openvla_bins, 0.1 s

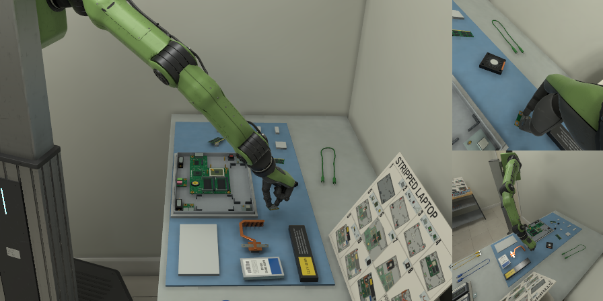R 133 144 1629, -12 86 50, 92 -9 37, 2, tips 15 34 125, 16 58 126, 6 44 66, -10 41 58. Base. Camera 978, 4 -87 -49

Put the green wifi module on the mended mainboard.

128 128 128 128 128 128 0 128 128 128 128 128 128 128 129 126 128 128 128 128 128 128
